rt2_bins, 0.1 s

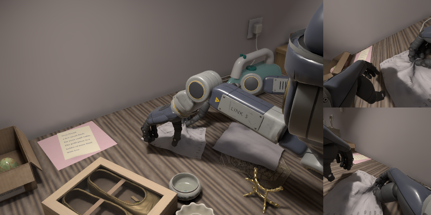R 567 -36 26, 10 55 -83, 91 28 29, 1, tips 17 44 122, 21 59 125, 4 60 124, -12 55 121, -28 57 109. L 528 92 48, 3 1 -100, -94 -33 -3, 49, tips 15 -15 124, 21 -79 125, 4 -80 125, -12 -80 122, -27 -82 109. Camera -19 550 572, 67 -55 -51, -64 -77 -2

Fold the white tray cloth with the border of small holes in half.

0 128 128 128 129 128 129 255 128 128 128 128 128 128 128 128 128 128 128 128 128 128 128 128 127 127 128 128 128 124 128 128 128 128 128 128 128 128 128 128 128 128 128 128 128
